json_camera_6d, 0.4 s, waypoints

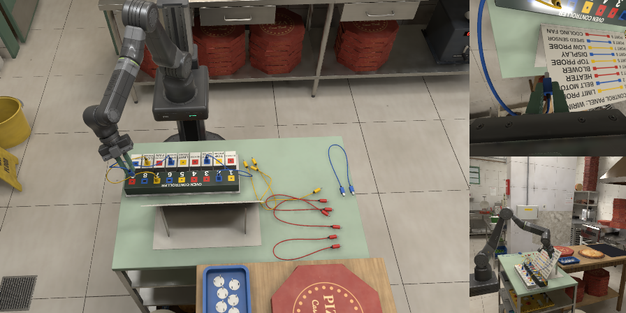R -381 47 1533, 37 81 44, 91 -41 -2, 14. Base. Camera 1536, -1 -58 -81
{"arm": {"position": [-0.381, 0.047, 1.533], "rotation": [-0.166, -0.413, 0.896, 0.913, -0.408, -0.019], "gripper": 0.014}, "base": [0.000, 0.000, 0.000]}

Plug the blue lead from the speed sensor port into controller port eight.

{"arm": {"position": [-0.382, 0.022, 1.599], "rotation": [-0.615, -0.253, 0.747, 0.669, -0.669, 0.324], "gripper": 0.000}, "base": [0.000, 0.000, 0.000]}
